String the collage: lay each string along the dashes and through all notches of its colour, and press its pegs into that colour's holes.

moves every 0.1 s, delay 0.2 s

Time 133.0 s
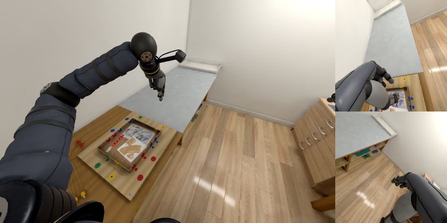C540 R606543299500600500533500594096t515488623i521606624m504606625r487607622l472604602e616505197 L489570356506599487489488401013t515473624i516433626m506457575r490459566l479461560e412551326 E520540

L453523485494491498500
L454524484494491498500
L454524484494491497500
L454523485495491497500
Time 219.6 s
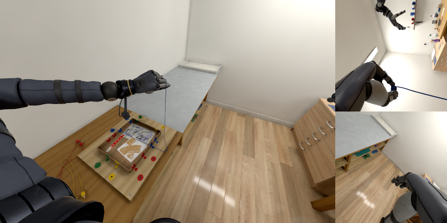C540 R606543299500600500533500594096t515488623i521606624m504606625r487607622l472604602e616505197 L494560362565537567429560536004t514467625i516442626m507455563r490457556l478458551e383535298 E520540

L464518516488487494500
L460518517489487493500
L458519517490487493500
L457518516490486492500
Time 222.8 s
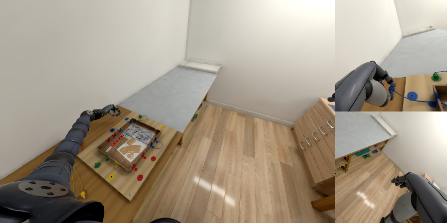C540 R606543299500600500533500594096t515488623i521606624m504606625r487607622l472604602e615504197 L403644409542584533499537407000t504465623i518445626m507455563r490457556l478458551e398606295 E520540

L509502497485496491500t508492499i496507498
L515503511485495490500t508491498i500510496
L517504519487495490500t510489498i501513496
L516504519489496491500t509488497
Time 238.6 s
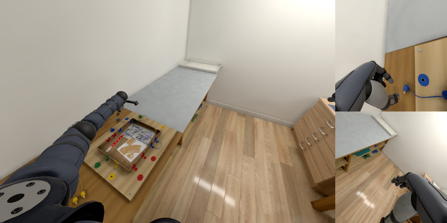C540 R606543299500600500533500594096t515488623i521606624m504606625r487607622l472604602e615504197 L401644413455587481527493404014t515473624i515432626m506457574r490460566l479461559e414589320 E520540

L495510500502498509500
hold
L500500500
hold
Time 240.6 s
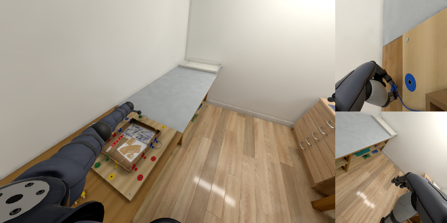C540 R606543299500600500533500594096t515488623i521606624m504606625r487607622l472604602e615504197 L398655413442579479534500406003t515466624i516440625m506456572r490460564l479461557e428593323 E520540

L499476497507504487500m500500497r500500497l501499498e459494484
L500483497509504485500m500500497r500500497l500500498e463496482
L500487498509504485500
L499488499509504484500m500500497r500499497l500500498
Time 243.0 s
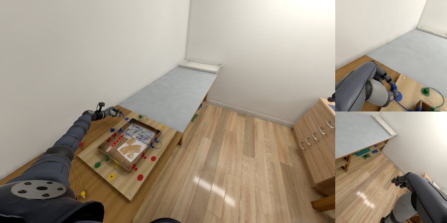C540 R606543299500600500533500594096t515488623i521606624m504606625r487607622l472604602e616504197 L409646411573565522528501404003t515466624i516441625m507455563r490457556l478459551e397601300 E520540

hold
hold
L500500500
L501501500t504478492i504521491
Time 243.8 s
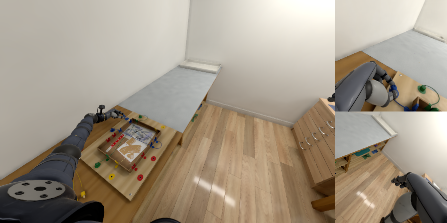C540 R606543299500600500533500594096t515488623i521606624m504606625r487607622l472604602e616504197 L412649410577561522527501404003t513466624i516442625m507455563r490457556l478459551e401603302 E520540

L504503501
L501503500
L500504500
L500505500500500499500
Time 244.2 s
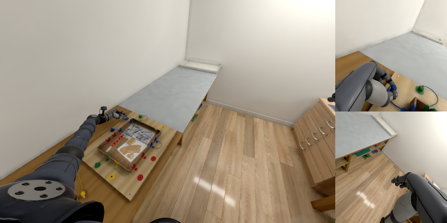C540 R606543299500600500533500594096t515488623i521606624m504606625r487607622l472604602e616504197 L414650411577559523527504404003t513466624i516442625m507455563r490457556l478459551e403605302 E520540

L500505500
L500506500
L500506499
L501506499
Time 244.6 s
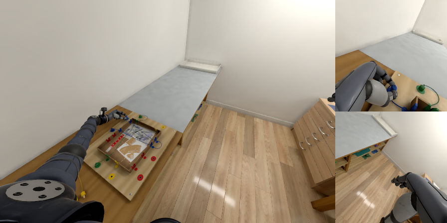C540 R606543299500600500533500594096t515488623i521606624m504606625r487607622l472604602e616504198 L414652411578558524527504404003t513466624i516442625m507455563r490457556l478459551e405605304 E520540

hold
hold
L500506499t506470487i506529486
L501509499t506464483i507534482
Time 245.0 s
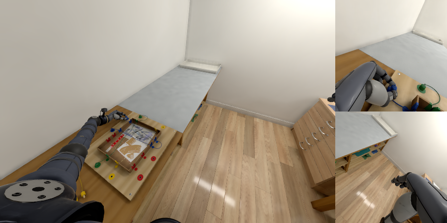C540 R606543299500600500533500594096t515488623i521606624m504606625r487607622l472604602e616505198 L414653412578558524527504404003t513466624i516442625m507455563r490457556l478459551e406605305 E520540

L501512499t506463482i507535481
L501515499499500501500
L502516499t506463481i507535480
L502517498
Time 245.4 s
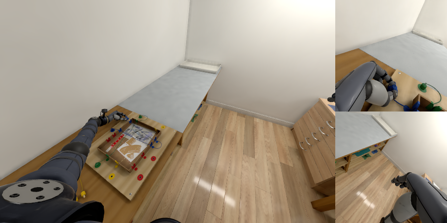C540 R606543299500600500533500594096t515488623i521606624m504606625r487607622l472604602e615505198 L414654412578558524527504404002t514466624i516442625m507455563r490457556l478459551e407604307 E520540

L502517498
hold
hold
L501507499499500500500t501471488i505528487
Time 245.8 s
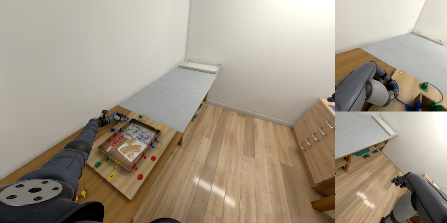C540 R606543299500600500533500594096t515488623i521606624m504606625r487607622l472604602e615505199 L414655413578558525527505404002t518465624i516442625m507455563r490457556l478459551e409603309 E520540

L500501500500500500500t500490497i501510497
L500500500t500501500i500499500
L499499499t500502500i500498500
L494491497t500502500i500497500
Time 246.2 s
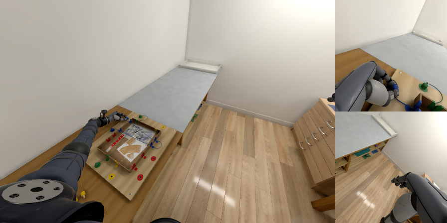C540 R606543299500600500533500594096t515488623i521606624m504606625r487607622l472604602e616505198 L414655411578558525527505404003t518466625i516441626m507455563r490457556l478459551e408604306 E520540

L488481494499500501500t501503500i500497500
L486477485497501506500t499507500i500493500m500502503r500500503l500500503e465494472
L489479476494501511500t498502500i499497500m500503505r500501503l500501503
L495482471492502513500t497503500i499497500m500501507r500502507l501502506
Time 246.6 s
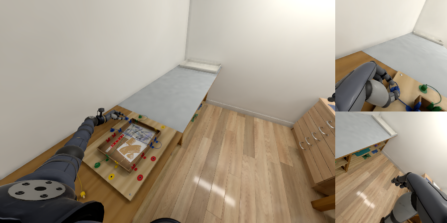C540 R606543299500600500533500594096t515488623i521606624m504606625r487607622l472604602e615504197 L410650409577560524527504404008t518470625i516437626m507455563r490457556l478459551e403605302 E520540

L499484470491502514500m499500506r500501503
L501486470490502515500r500500502l500500503
L501486470490501514500m500500502r500500502l500500502
L500487471489501513500m500500502
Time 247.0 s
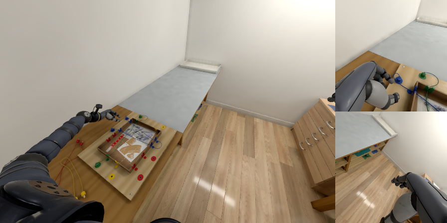C540 R606542299500600500533500594096t515488623i521606624m504606625r487607622l472604602e616504198 L407643396562577514525498403013t515473625i515433626m506457571r490459562l479461557e385595288 E520540

L499487471489501513500r500500502
L498487471488500514500m500499502r500500502l501500501
L499488471488499514500
L499488471488498513500
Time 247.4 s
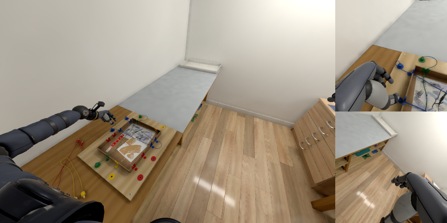C540 R606543299500600500533500594096t515488623i521606624m504606625r487607622l472604602e616504198 L406638383545590500525488404014t515474625i515433626m506458573r490459564l478461559e374574283 E520540

L498489471488497512500r500501501
L498490471488495512500
L498491470488493511500
L498493470488491511500
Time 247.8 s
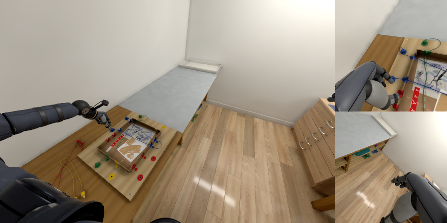C540 R606543299500600500533500594096t515488623i521606624m504606625r487607622l472604602e615504198 L405633369526595485533476409014t515474625i515433626m506457574r490460566l479461559e372555284 E520540

L498494470489490510500
L497495471490488509500
L497497472491487509500
L497498473492487508500
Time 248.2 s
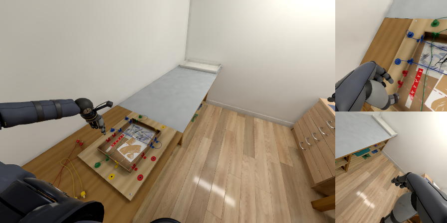C540 R606543299500600500533500594096t515488623i521606624m504606625r487607622l472604602e616504197 L403630355514595472550468419014t515474625i515433626m506457574r490460566l479461559e373544284 E520540

L497499473492486507500
L497500474493484506500
L497501476494484506500
L497503477495484505500
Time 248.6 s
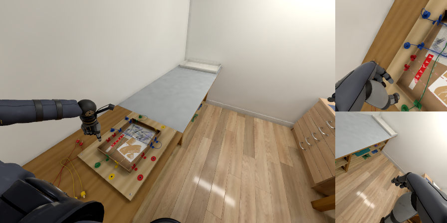C540 R606543299500600500533500594096t515488623i521606624m504606625r487607622l472604602e616504197 L402629343511592463570467436014t515474625i515433626m506457574r490460566l479461559e374539285 E520540

L497504477495484504500
L496504478496483504500
L496504479496483504500
L497504480496483504500
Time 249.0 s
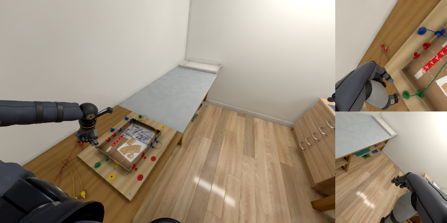C540 R606543299500600500533500594096t515488623i521606624m504606625r487607622l472604602e616504197 L401631333514590460585469458014t515474625i515433626m506457574r490460566l479461559e375538285 E520540

L497505479496483504500
L497505479497483504500
L497505480497483504500
L497505480496483503500
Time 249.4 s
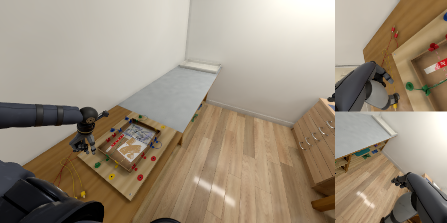C540 R606543299500600500533500594096t515488623i521606624m504606625r487607622l472604602e616504197 L400633323519589459595473484014t515474625i515433626m506457574r490460566l479461559e375537285 E520540

L496505480495483502500
L496505480495483502500
L497505479495483503500
L497505479496483502500
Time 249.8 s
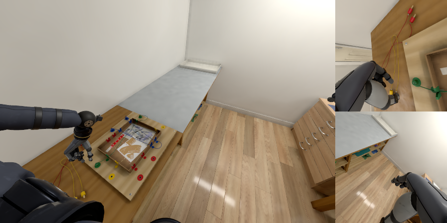C540 R606543299500600500533500594096t515488623i521606624m504606625r487607622l472604602e616504197 L398635315526588460597477511014t515474625i515433626m506457574r490460566l479461559e375537285 E520540

L496505479496483501500
L496505480495483501500
L496506480494483501500
L496509480492484501500
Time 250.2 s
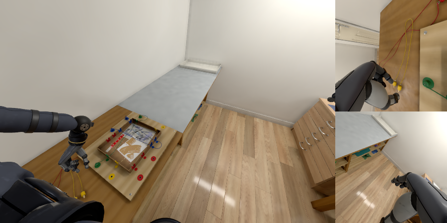C540 R606543299500600500533500594096t515488623i521606624m504606625r487607622l472604602e616504197 L397637305534586462591481537014t515474625i515433626m506457574r490460566l479461559e375535284 E520540

L497512481491485501500
L497515482489487500500
L496518484486489499500
L497520486486491498500
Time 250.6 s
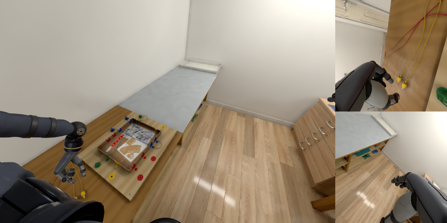C540 R606543299500600500533500594096t515488623i521606624m504606625r487607622l472604602e616505197 L396641297542582461579488560014t515474625i515433626m506457574r490460566l479461559e374537284 E520540

L497519488487493498500
L498512492492496499500
L500504497497498499500
hold
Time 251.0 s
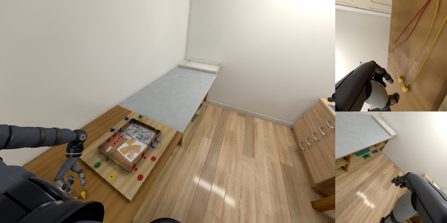C540 R606543299500600500533500594096t515488623i521606624m504606625r487607622l472604602e616504197 L395649290550572451570500571014t515474625i515433626m506457574r490460566l479461559e372552284 E520540

hold
L502510498
L504520496
L506522495
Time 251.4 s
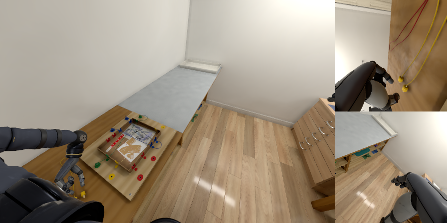C540 R606543299500600500533500594096t515488623i521606624m504606625r487607622l472604602e615505198 L395650290550571451570500572014t515474625i515433626m506457574r490460566l479461559e371554283 E520540

L505520496t500495500i500506500
L503512497500500500500
L502504499t500495500i501507500
Lt500495500i501507500
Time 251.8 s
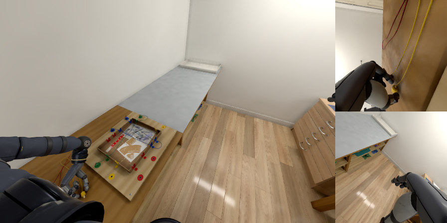C540 R606543299500600500533500594096t515488623i521606624m504606625r487607622l472604602e616504197 L398659288551571451570500572010t515471625i515436626m506457574r490460566l479461559e371563282 E520540

Lt500495500i501507500
L500501500t500499500i501504499
Lt500494498i501509497m500500499r500500499
L500499500t501488496i502514495m500500497r500500497l500500497
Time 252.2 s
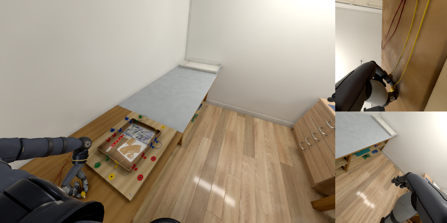C540 R606543299500600500533500594096t515488623i521606624m504606625r487607622l472604602e616505198 L398659288551571451570500572004t515468625i515440627m506457574r490460566l479461559e371565282 E520540

L500488500t502481493i503519492
L500476500t502484494i503516493m500500497r500500497
L501472500503504500500t501490497i502510496m500500497r500500497l501499498
L502475500505509499500t501492498i501508498m500500497l501499498
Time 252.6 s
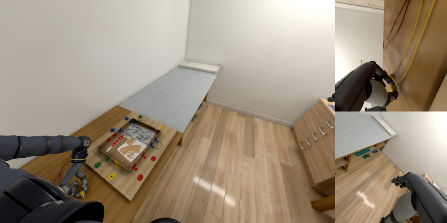C540 R606543299500600500533500594096t515488623i521606624m504606625r487607622l472604602e616505197 L398655288551571451570500572003t515467624i516442626m506457571r490460563l479461557e371562282 E520540

L503483500507512499500m500500497r500500497l501499498
L502491501509514498500i501509497m500500497l500500498
L502495501510514497500m500500497r500499497l500500498
L502496500510514496500
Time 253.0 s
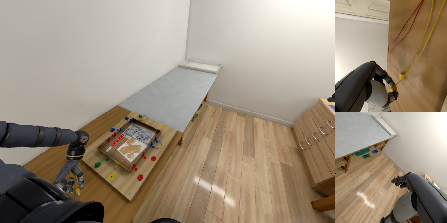C540 R606543299500600500533500594096t515488623i521606624m504606625r487607622l472604602e615504198 L398647288544575450579493561004t515468624i516441626m507456568r490460560l479460554e372547284 E520540

L502496500509515496500t501490497m500500497l500499498
L502495500508515495500
L502495501508515494500m500499498r500499499
L501496501508515494500
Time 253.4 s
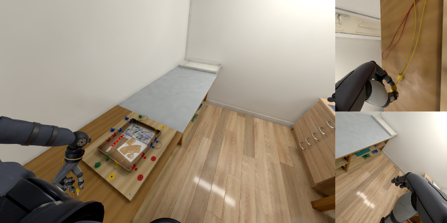C540 R606543299500600500533500594096t515488623i521606624m504606625r487607622l472604602e616504198 L399645288538579452590481539004t515468624i516442626m507456564r490459557l479459552e374537285 E520540

L501496501508515493500
L501496500507515493500r499499499
L501496500506515492500
L501496501505515492500
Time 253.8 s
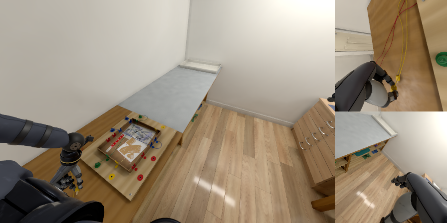C540 R606543299500600500533500594096t515488623i521606624m504606625r487607622l472604602e616504197 L399643289535581454594468515004t515467624i516441626m507455563r490458557l478459551e377529283 E520540

L500496501504515492500
L501497501504515491500
L501497501504514490500
L501496501503515490500
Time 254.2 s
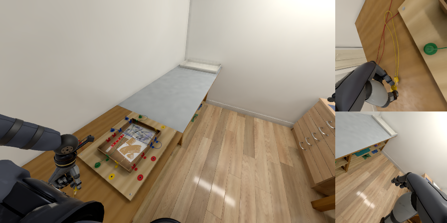C540 R606543299500600500533500594096t515488623i521606624m504606625r487607622l472604602e616504197 L400642289534581451590456491004t515467624i516441626m507455563r490458556l478459551e379522281 E520540

L501496501502515491500
L501497501501515491500
L500498502500515490500
L500498502499515490500
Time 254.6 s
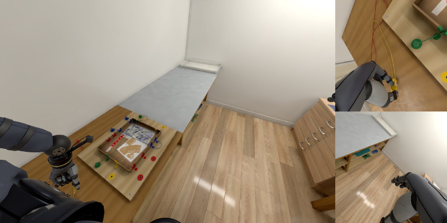C540 R606543299500600500533500594096t515488623i521606624m504606625r487607622l472604602e616504198 L400640289534577447578445469004t515467624i516441626m507455563r490458556l478459551e380517278 E520540

L501497502499515491500
L502497502499515491500
L503497501500515491500
L505498502503515491500
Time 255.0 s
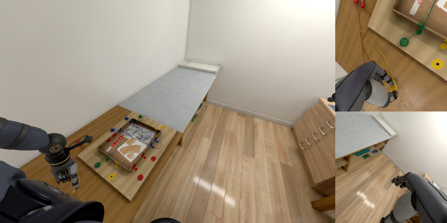C540 R606543299500600500533500594096t515488623i521606624m504606625r487607622l472604602e616504197 L401639290532572438560434454004t515467624i516441626m507455563r490458556l478459551e380516276 E520540

L506498503507514492500
L508498504510512492500
L509498504512510492500
L509499504514507492500
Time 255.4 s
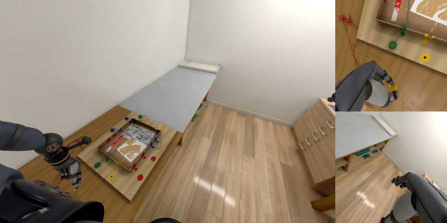C540 R606543299500600500533500594096t515488623i521606624m504606625r487607622l472604602e616505197 L403638291527573437539432438004t515467624i516441626m507455563r490458556l478459551e379516273 E520540

L509500503515505492500
L509500504516504492500
L509499504516504492500
L509499504515503491500
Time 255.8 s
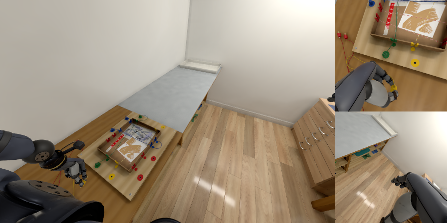C540 R606543299500600500533500594096t515488623i521606624m504606625r487607622l472604602e616504197 L407638293530582451524443421004t515467624i516441626m507455563r490458556l478459551e379513268 E520540

L509500503515502490500
L509501503515502490500
L510501504515502489500
L509501504514501489500
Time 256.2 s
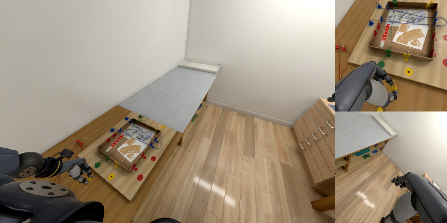C540 R606543299500600500533500594096t515488623i521606624m504606625r487607622l472604602e615504197 L411638296540586469514461409004t515467624i516441626m507455563r490458556l478459551e377515260 E520540

L508503505514500489500
L509506506514500488500
L510511508513501487500
L509517509512502488500
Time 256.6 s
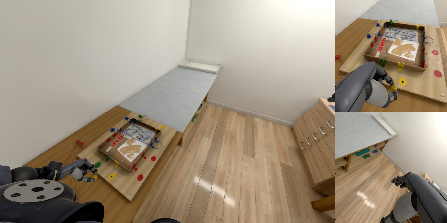C540 R606543299500600500533500594096t515488623i521606624m504606625r487607622l472604602e615504197 L416639299554583488507481402004t515467624i516441626m507455563r490458556l478459551e372522253 E520540

L509520510510502489500
L508520510509502490500
L505513506505501494500i502511497r500499500
Lt501489497i502513496
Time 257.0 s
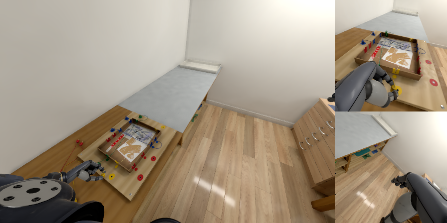C540 R606543299500600500533500594096t515488623i521606624m504606625r487607622l472604602e616505197 L421646303568573499502497400004t515467624i516441626m507455563r490458556l478459551e368536260 E520540

Lt501491498i502511497
hold
hold
hold
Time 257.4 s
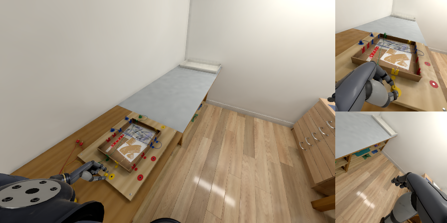C540 R606543299500600500533500594096t515488623i521606624m504606625r487607622l472604602e616505198 L421648304570571501502500400004t515468624i516442626m507455563r490457556l478459551e367542264 E520540

L505502502t501488497i502512496
L509503503t501487496i502513495
L510503502i502514495
L508503501t501487496
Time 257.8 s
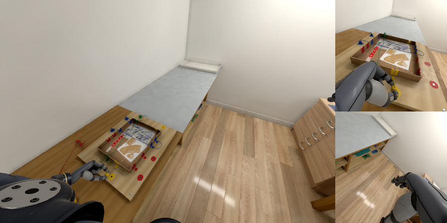C540 R606543299500600500533500594096t515488623i521606624m504606625r487607622l472604602e616504197 L423648305570571501502500400004t515468625i517442626m507455563r490457556l478459551e367542264 E520540

L505503501
L501503501
L499504500
L500505500
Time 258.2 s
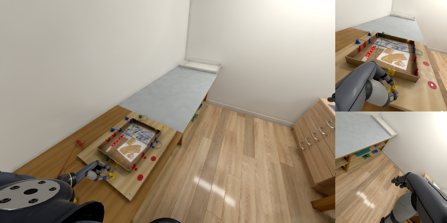C540 R606543299500600500533500594096t515488623i521606624m504606625r487607622l472604602e616504197 L426650305570571501502500400004t515468625i517442626m507455563r490457556l478459551e367544265 E520540

L500505500
L500505500
L500506500t501484495i502516494
L500505500t501481494i502518493
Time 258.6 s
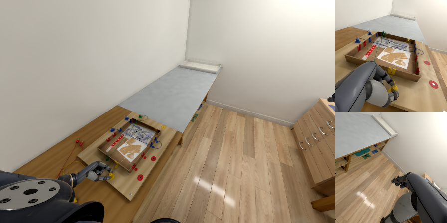C540 R606543299500600500533500594096t515488623i521606624m504606625r487607622l472604602e616505198 L425652306571571501502500400004t515468625i517443626m507455563r490457556l478459551e367546267 E520540

Lt501479493i503521492
Lt502476491i505523490
Lt502474490i505525488
Lt502473489i505526487
